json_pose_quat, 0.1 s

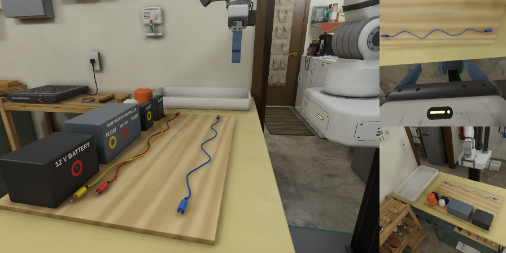R 412 121 274, 0 0 -100, 0 -100 0, 110. Base. Camera 410 803 308, 18 -93 -33, -98 -19 -2
{"arm": {"position": [0.412, 0.121, 0.274], "rotation": [0.000, -1.000, 0.000, 0.000], "gripper": 0.110}, "base": [0.000, 0.000, 0.000]}

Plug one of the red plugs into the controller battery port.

{"arm": {"position": [0.417, 0.113, 0.270], "rotation": [0.004, -1.000, 0.022, -0.003], "gripper": 0.105}}
